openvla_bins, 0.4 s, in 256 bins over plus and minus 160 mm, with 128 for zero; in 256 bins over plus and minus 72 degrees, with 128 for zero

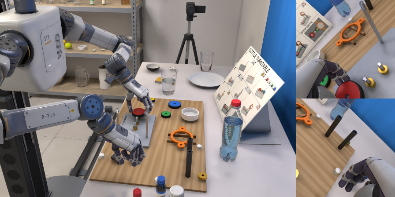R -62 191 901, 0 89 46, 100 0 0, 22, tips 15 29 124, 24 66 125, 6 66 125, -10 40 66, -21 39 60. L -41 54 1256, 0 89 46, -94 -16 30, 53, tips 15 -13 124, 24 -81 125, 6 -81 125, -10 -42 56, -22 -42 51. Camera 689, 0 -89 -46

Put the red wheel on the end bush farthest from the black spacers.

128 128 128 128 128 128 59 128 128 128 128 128 128 128 128 128 128 128 128 128 128 128 128 134 131 128 128 128 102 128 128 128 128 128 128 128 128 128 128 128 128 128 128 128
